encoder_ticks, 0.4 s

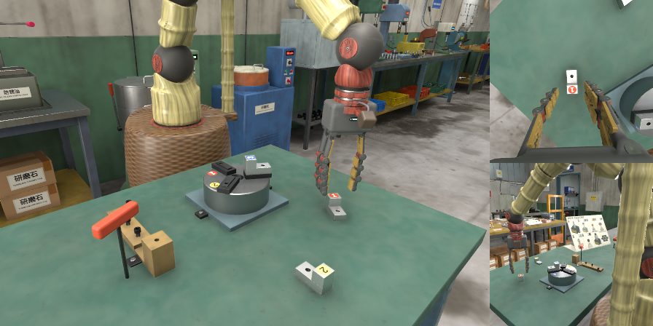R joints -28 18 32 81 0 49 -142, 569 288 73, 0 0 -100, -18 -98 0, 57. Torso joints 158. Camera 1087 -90 388, -87 28 -41, 30 96 2
1730,2250,2417,2967,2052,2603,431,57,158

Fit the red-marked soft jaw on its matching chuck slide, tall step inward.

1731,2263,2428,2968,2052,2580,431,43,158
